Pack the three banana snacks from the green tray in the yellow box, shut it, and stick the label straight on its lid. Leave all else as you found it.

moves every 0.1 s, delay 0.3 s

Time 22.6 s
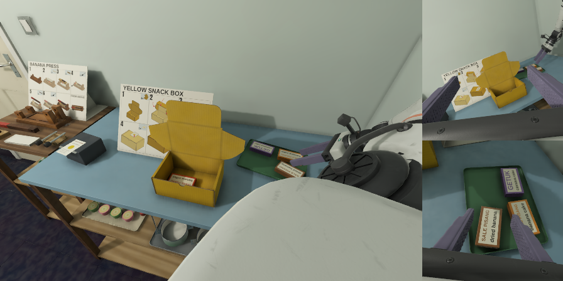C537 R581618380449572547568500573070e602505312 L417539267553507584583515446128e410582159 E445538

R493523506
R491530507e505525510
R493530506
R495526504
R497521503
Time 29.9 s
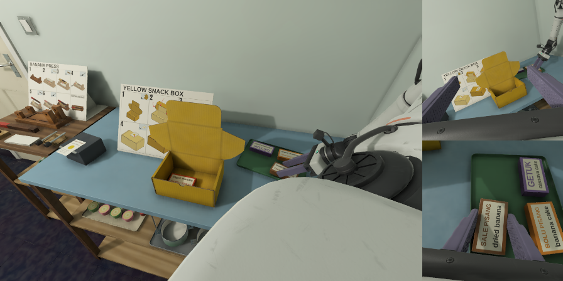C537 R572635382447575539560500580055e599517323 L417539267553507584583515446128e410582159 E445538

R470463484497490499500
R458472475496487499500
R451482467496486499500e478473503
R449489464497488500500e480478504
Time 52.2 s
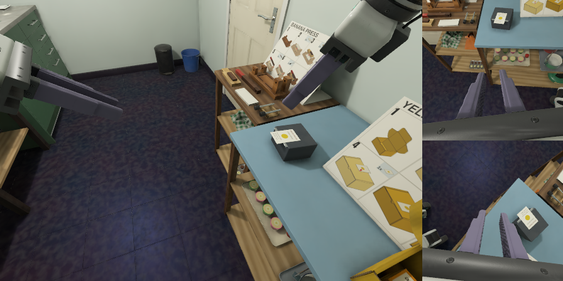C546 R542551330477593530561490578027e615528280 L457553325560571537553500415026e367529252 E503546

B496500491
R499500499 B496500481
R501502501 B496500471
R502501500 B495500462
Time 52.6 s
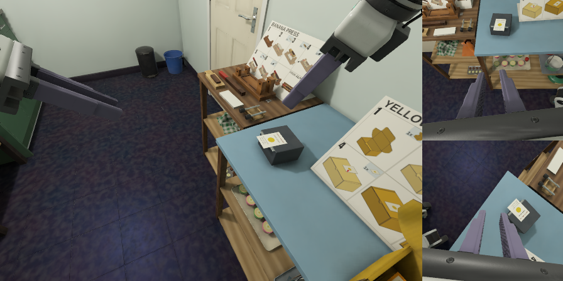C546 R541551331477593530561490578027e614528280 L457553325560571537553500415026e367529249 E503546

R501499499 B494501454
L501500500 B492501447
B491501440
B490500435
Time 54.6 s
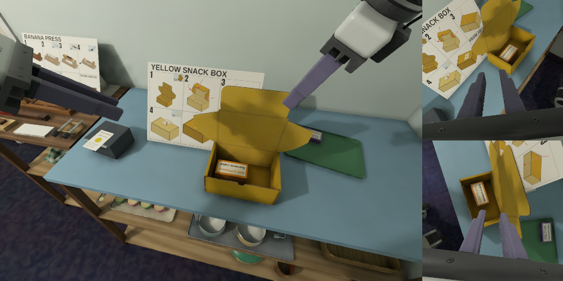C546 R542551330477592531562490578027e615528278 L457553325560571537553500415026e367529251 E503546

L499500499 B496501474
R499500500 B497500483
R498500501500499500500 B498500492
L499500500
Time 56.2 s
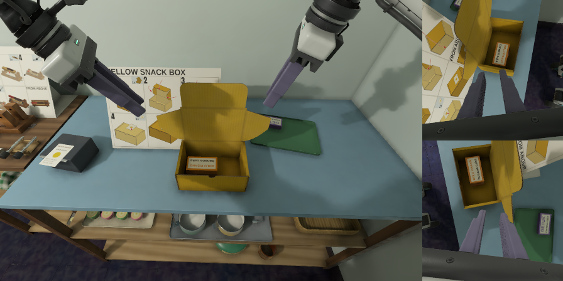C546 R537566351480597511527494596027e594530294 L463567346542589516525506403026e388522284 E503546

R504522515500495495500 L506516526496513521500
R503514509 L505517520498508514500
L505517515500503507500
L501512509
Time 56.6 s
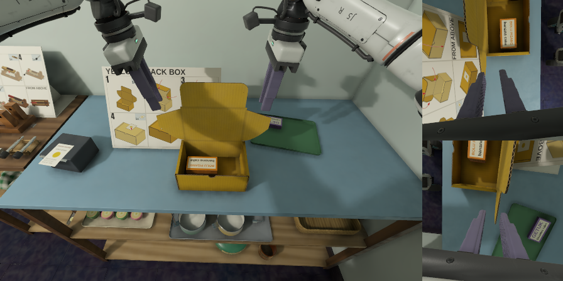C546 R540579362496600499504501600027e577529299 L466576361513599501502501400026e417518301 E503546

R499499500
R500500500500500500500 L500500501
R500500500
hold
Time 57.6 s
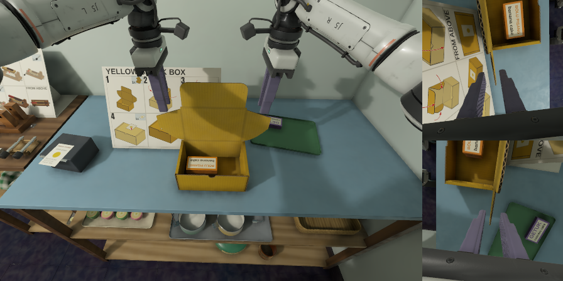C546 R540581364496600500503500600027e577530299 L468581367504600500497500400026e425520304 E503546

hold
R500510500 L500509500
R499519500 L501519499
R499523501 L501524500
R500523501500500500473 L501523500500500500474
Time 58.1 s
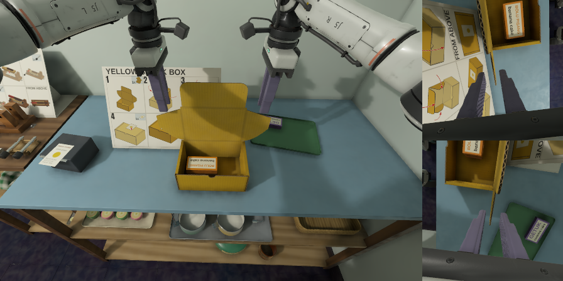C546 R540581364496600500503500600027e577530299 L468582367504600500497500400026e425520304 E503546

R500521500 L500520500
R499518499 L500517500
R499510500 L501510500
R500504500500501500500 L500504499500499500500
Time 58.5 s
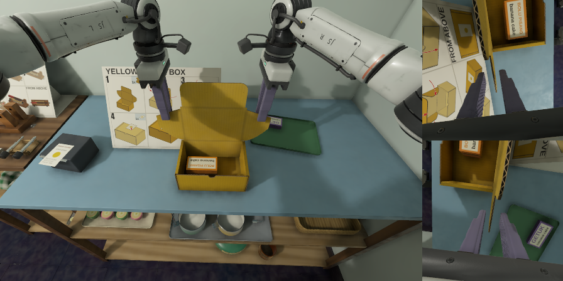C546 R540591364496600500503500600027e578535299 L468592366503600500497500400026e424525304 E503546

R500500498500506500500 L500500498500494500500
R500500496500511500500 L500500496500489500500
R499500494500516500500 L501500494500484500500
R498500492500521500500 L501500492500479500500
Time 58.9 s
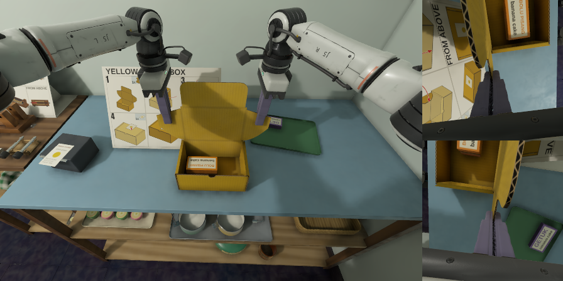C546 R539595364496600500505500600002e579537299 L468595366503600500499500400002e423526304 E503546

R497500490500526500500 L503500490500474500500
R495500488500531500500 L504500488500469500500
R492500487501536500500 L507500487501464500500
R490501487501539501500 L509500486501461500500
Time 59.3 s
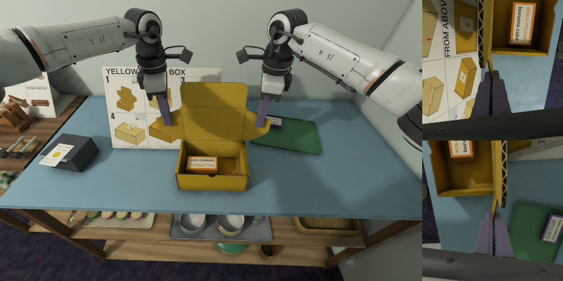C546 R539595361497600502532500595002e583538298 L469595363503600501526500403002e419525303 E503546

R488501488501540501500 L511501487501459499500e499492499
R487501490501540501500 L513501489501460499500
R486501492501537501500 L513501491501463499500
R487501494501534501500 L512501493501466499500
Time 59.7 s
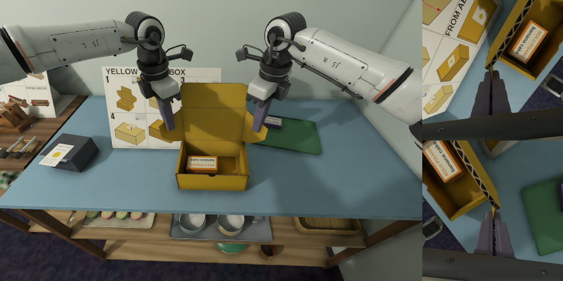C546 R535595356498600505576498565002e586540297 L472595358502600505572502431002e416523302 E503546

R489501496502528501500 L511501495501472499500
R491501497502523501500 L509501497501477499500
R492501499501518501500 L507501498501482499500
R494501499502514501500 L506501498502486499500
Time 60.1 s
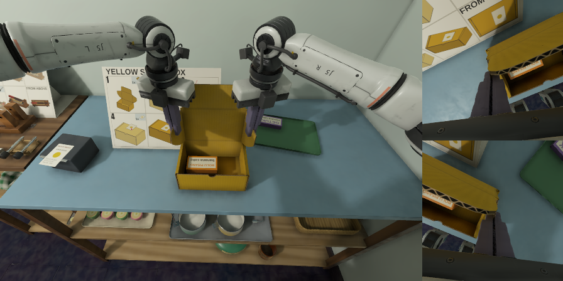C546 R530596353500600509599499516002e585542297 L477596354501600509598501478002e418521302 E503546

R496503497505508501500 L503503496505492499500
R499505494510503500500 L501505494510497500500
R500509490515500499500 L500508490515500500500
R500512488520500499500 L499512488520500500500
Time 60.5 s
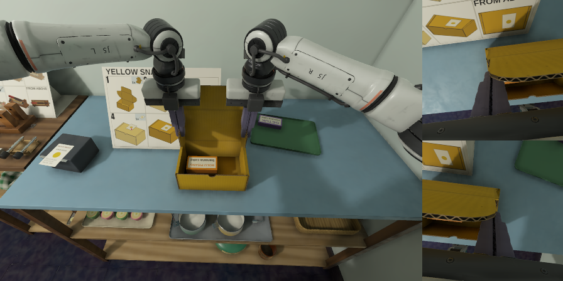C546 R527596352501599512600501491002e585543297 L480596353500599512600500503002e418520302 E503546

R500516486524500499500e523520486 L498516486524500500500
R500518486525500498500 L498518486525500500500
R500519488524500499500 L499519488524500499500
R500517491521500499515 L500517491521499499500e506518506
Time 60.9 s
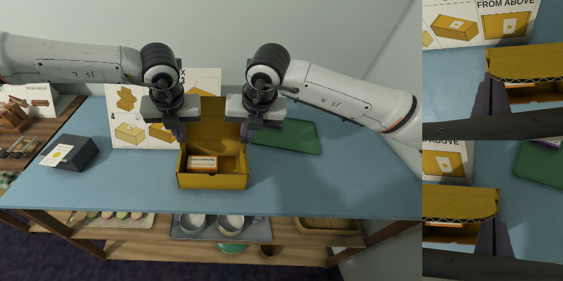C546 R527600348501592539599503490002e596549291 L480600349501592539600498504002e410519299 E503546

R500514494517501499500 L501514494517499499500e509519507
R500510497512501500500 L501510496512500499500e507517505
R499505499506500500500 Le504508502
L501502500
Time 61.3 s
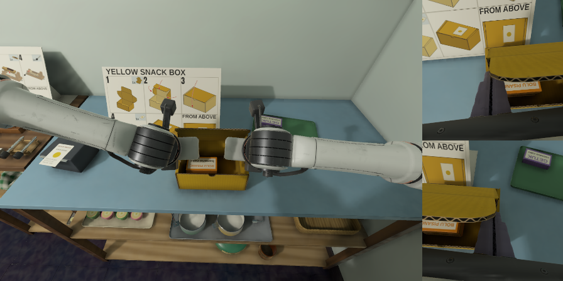C546 R527607343502573569600505492002e600558287 L480608344502572569600496502002e412526301 E503546

L501501500500500500500
R500498499
R500492491
R500484482e501491501
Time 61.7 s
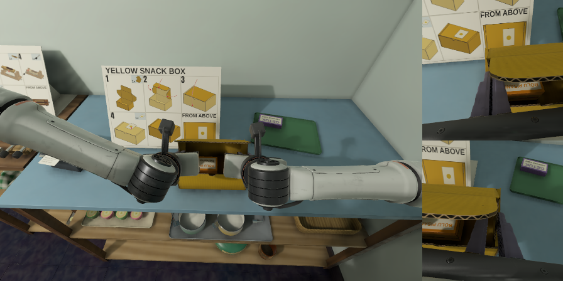C546 R527609342502566575600505492017e600560286 L480608344502567574600495502002e413528301 E503546

R500477475e500482505
R501475472499500501500e501472508
R503478474495500506500e513472501
R506482480491500512505e526480488
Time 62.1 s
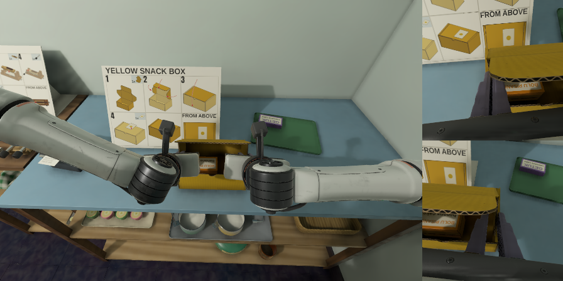C546 R527605337502567575600505492017e600557287 L480610343502567575600495502002e413529301 E503546

R506489487488500518500e538490475
R505496493486500521500e542495467
R506498498485499522500
R508498501486499522500
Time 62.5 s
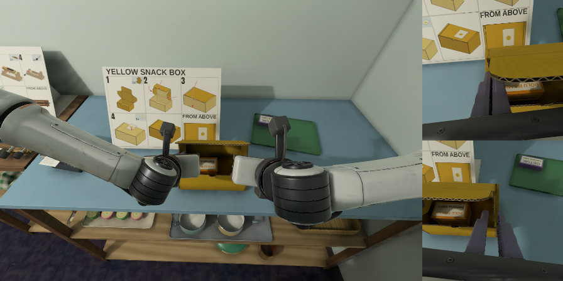C546 R528596327493572569598517492017e610548283 L480610343502566575600495502002e413529301 E503546

R509497504486500522500
R510497505486500522500
R509494507486500523500
R508492506485500523500
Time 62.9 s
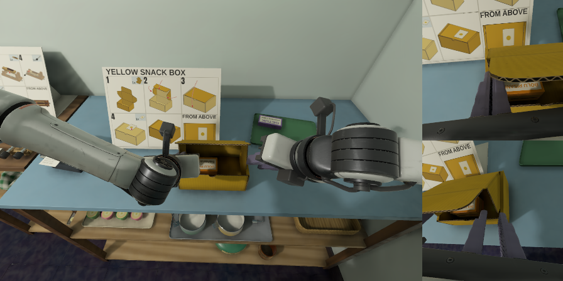C546 R531595326468579552588546485022e626547266 L480610343502566575600495502002e413529301 E503546

R504489504486500522500
R500488502486500522500
R497489500486500523500
R495489499486499523500
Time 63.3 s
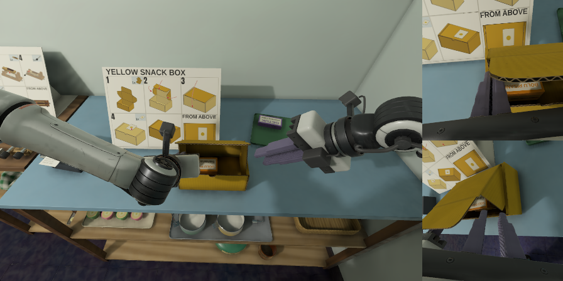C546 R535592329442573535568568472022e632546255 L480610343502567575600495502002e413529301 E503546

R495489498487499523500
R494490498487499523500
R494491498486499523500
R494492499486499523500
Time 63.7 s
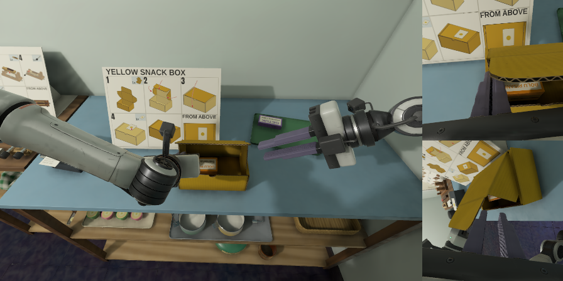C546 R534587329419555522543579457022e632551253 L480610343502567575600495502002e413529301 E503546

R496492499487500523500
R497493499488500522500
R497495500490499517500
R497496501493499512500
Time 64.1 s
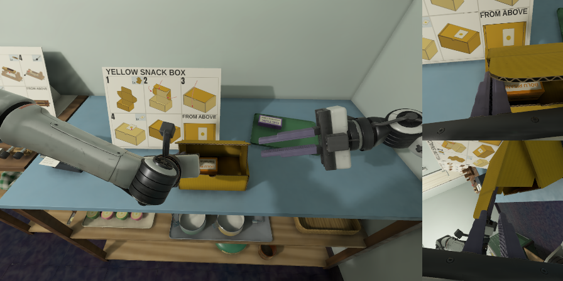C546 R531583328405528512516579441022e629559253 L480610343502567575600495502002e413529301 E503546

R498498501497500506500
R499500500499500502500
hold
hold
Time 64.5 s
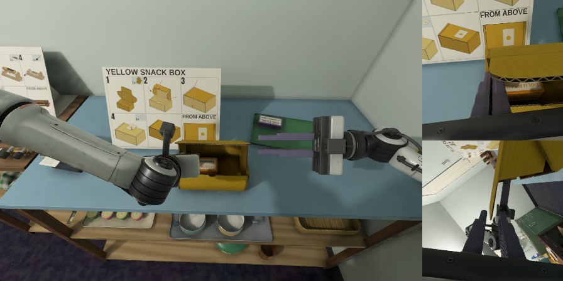C546 R530581328401507509498572431022e627565254 L480610343502567575600495502002e413529301 E503546

hold
hold
R492501501
R484502502
R480502502
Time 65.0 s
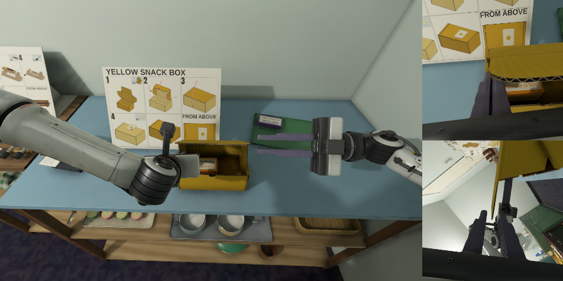C546 R530581328401506509498572431022e626566254 L480610343502567575600495502002e413529301 E503546

R480502502500500500478 L500500500500500500515
R481502502
R484501502
R491501501
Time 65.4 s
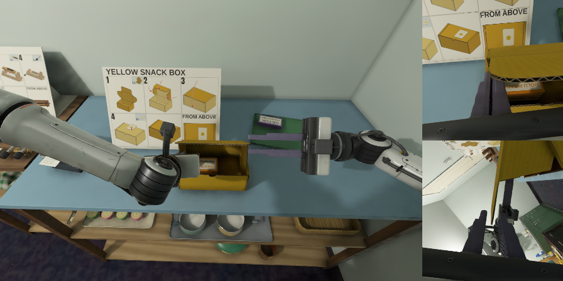C546 R522582329401506509498572431022e624568257 L480610343502567575600495502002e413529301 E503546

hold
hold
L500499499
L500492491
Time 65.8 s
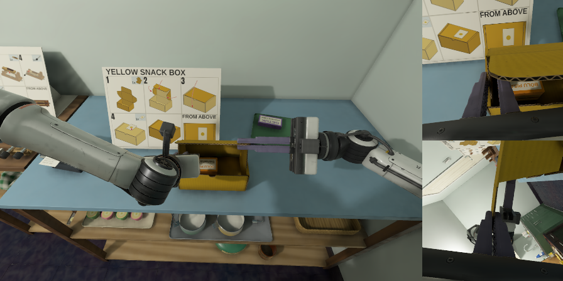C546 R518582330401506509498572431002e622569259 L480610343502567575600495502017e413529301 E503546

R500501499500500500500 L498483483
R500503497506500500500e502499498 L489479479
R500505496512500500500 L481479481499502501500
R500507495517500499500 L483476488495511503500
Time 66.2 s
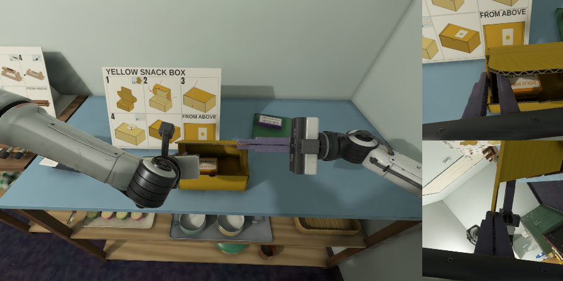C546 R518582329401506509498572431002e622569258 L480606339502567575600495502017e412527301 E503546

R500510494522500499500 L489472496492522505500e454467462
R500513494528500499500 L495469501491527506500e455465456
R500516494533500499500 L499470502490529507500e466470459
R500518496537500499500 L502473503490529507500e479476468
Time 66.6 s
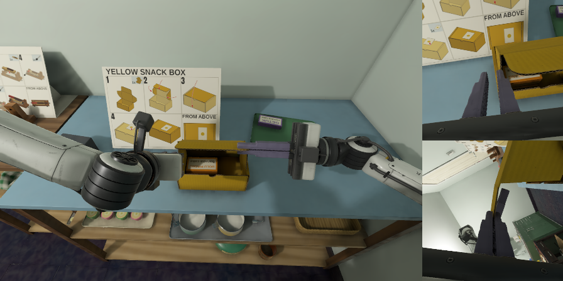C546 R518585327401504510499587451002e622571256 L473595334511571569599499485017e397517290 E503546

R500520499539500499500 L505477505491528506540
R500521502541501499500 L509482507491528506540
R499521504542501499500 L513487509490529507540
R500519507541501499500 L520493511490529507540
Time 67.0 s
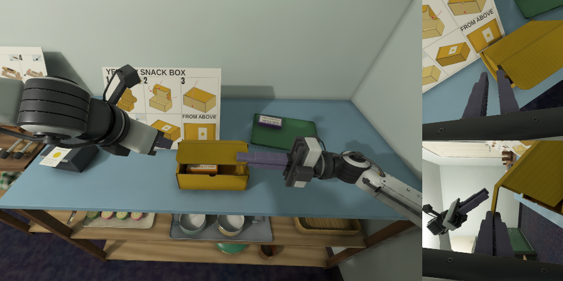C546 R518593325401500511500600501002e618580252 L474584335529582549584503446017e387506276 E503546

R500516509537500499500 L525499513490530507540
R500513509532500499500 L527503515490530507540
R500510508527500499500 L529505517490530506540
R500508507521501500500 L529508517491529506540
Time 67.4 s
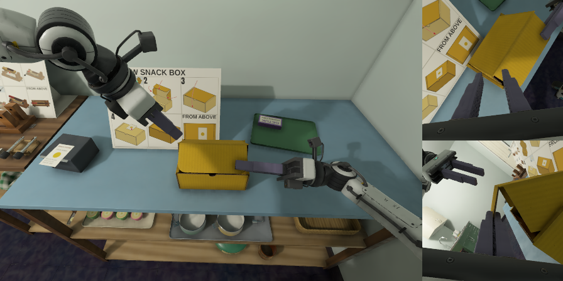C546 R518601328401495510502582557002e610589252 L481580341536591522553500415056e396506285 E503546

R500506506516501500500 L529512515492529506526
R500503504510500500500 L528523506493523505500
L525536497496515503500
L516538492499508502500
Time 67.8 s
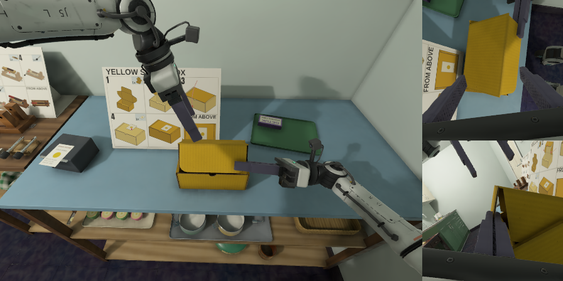C546 R518605331401493508502559581002e604592255 L494583347530595492511489401108e420513301 E503546

L509530492
L504517495
L501506498
hold
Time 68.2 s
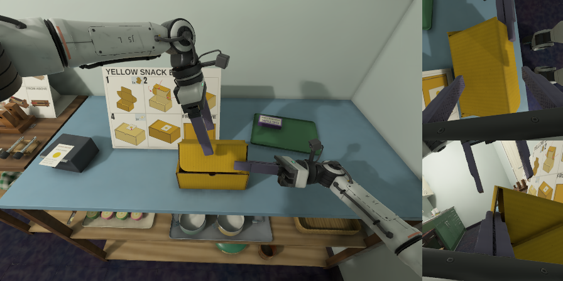C546 R518605331401493507502557582002e603592255 L502598344525595484496484401108e431522305 E503546

hold
hold
L500506500
R500500500500500500512 L500512500500499500500
R500499501 L500514500
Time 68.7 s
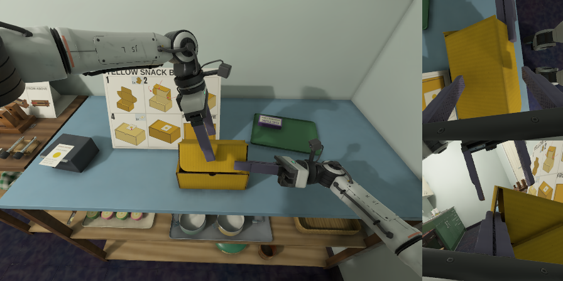C546 R518605331401493508502557582002e603592255 L503599344525595484497484401108e430522305 E503546

R500499501499500500500 L501511499
R500498500495500500500 L500506499e501499500
R501498498491500500500
R501497496489500500500
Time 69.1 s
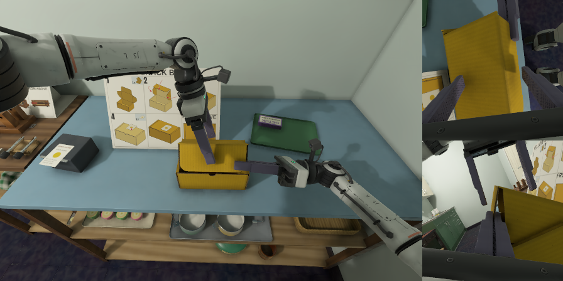C546 R518605331401493507502557582014e603592255 L503604344525595484498484401108e430525305 E503546

R502497495489500501500
R513498496493500501500
R528501497
R541503498500500499500
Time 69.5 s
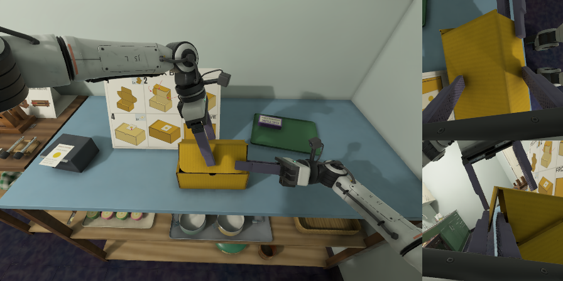C546 R519603330401494508502568574014e606591254 L503604344525596485498485401109e430524305 E503546

R545503503502499496500
R532502519507498487500
R516502535512498478500
R506503545515497473500
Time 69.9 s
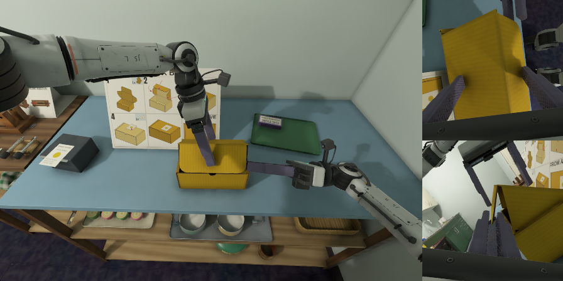C546 R532604329401495509503571571014e611587252 L503604344525596485498485401109e430524305 E503546

R502504547515497471486
R497506547515498471500
R493508547516498471500
R489510547516498471500
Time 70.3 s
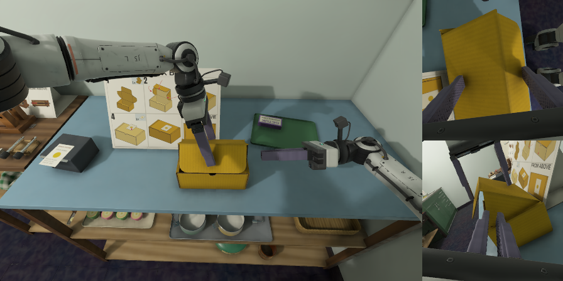C546 R539605345404526507520553583014e610576268 L503604344525596485498485401109e430524305 E503546

R485511546515498471500
R475514540514498475500
R464516531511499480500
R456518516507500488500
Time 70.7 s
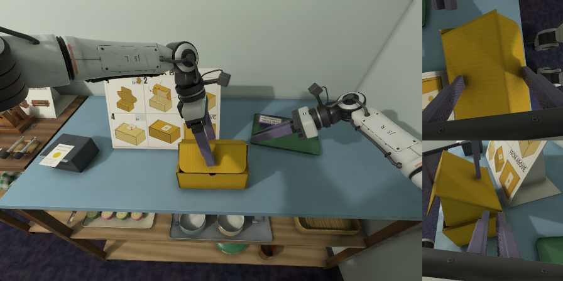C546 R536609365422562513532521592014e600564284 L503604344525596485498485401109e430524305 E503546

R455517501 L500502500
R466514489 L500504503
R480508484 L500506505
R492504489 L500508506
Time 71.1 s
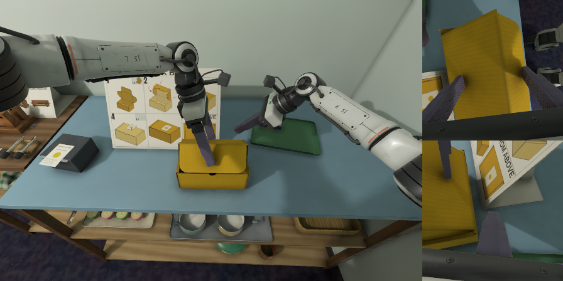C546 R520615375439577521533500595000e587562291 L503604344525595485498485401109e431524305 E503546

L500509507
L500509507
L500508507501500500500
L500509505503500500500
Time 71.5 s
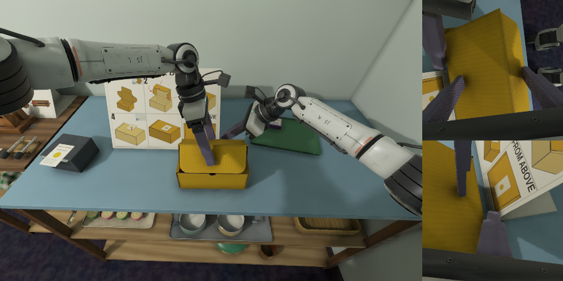C546 R513618371440577522533499594000e589564290 L503606345525596484498485401108e432526306 E503546

L500509504505500499500
L500509503506500499500
L500509502508500500500
L500510501510500500500
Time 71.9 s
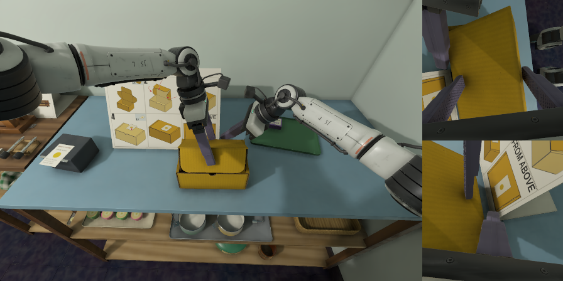C546 R513618371440577522533499594000e589564290 L503609347525596487498487401108e432527306 E503546

R499499499 L499509500510500500500
R504489500 L499508499509500500500
R508477498500501501500 L499506499507500500500
R510468487502504506500 L500503499504500500500
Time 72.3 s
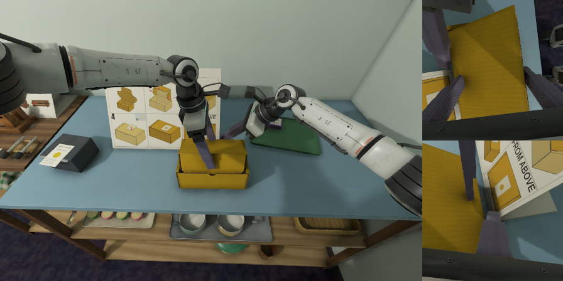C546 R513618371440577522533499594000e589564290 L503612347526597500497500400109e427524305 E503546

R507466474504507512500
R503476465505508513500
R499487461504506511500 L500501500
R497497465502503507500
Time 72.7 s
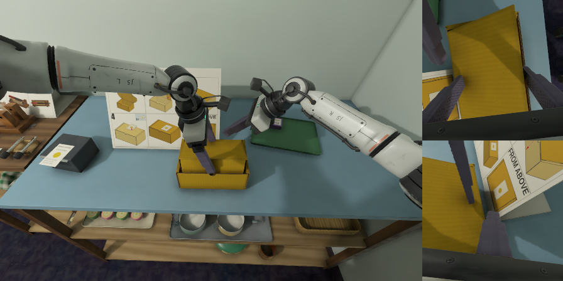C546 R516608367436572526537499593000e601564283 L503613347526596508497509400109e426522304 E503546

R498503473
R499507484500500501500
R499510492 L500501499
R499511495 L500500497
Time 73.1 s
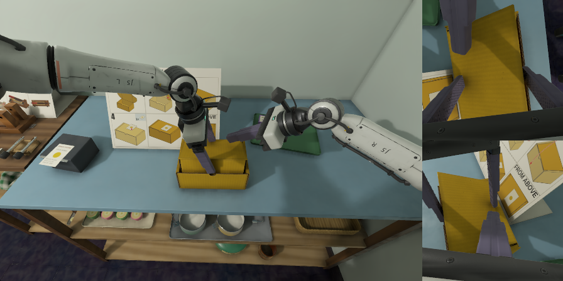C546 R516603352430562535545499589000e613567272 L503613347526596508497509400109e426522304 E503546

R500512495 L500498495
R499515493 L500490492
R498515492 L499480490
R498514492 L497474489
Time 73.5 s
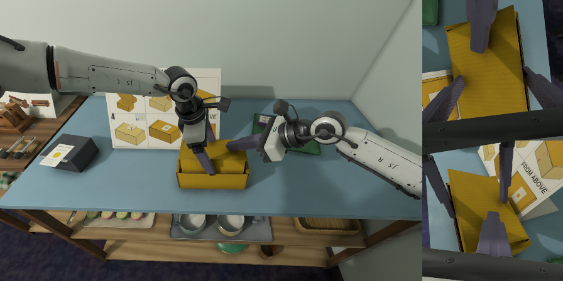C546 R515606348430561536545499589000e614569269 L503613346525596508497509400109e425521304 E503546

R498513494 L494471490e489481492
R498511496 L489465491e485479489
R498509497 L484461493e481480487
R499505498 L485466494e483484488
